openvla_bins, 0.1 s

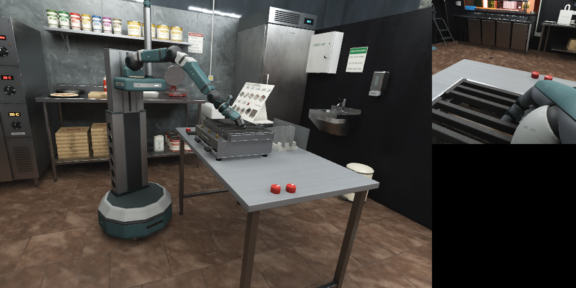R 147 -92 1299, 51 73 45, 38 28 -88, 27, tips 14 18 124, 14 75 125, 6 45 62. Base. Camera 1205, 6 -96 -29

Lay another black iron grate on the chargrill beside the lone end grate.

128 128 128 128 128 128 74 128 124 128 127 132 129 128 128 128 128 128 128
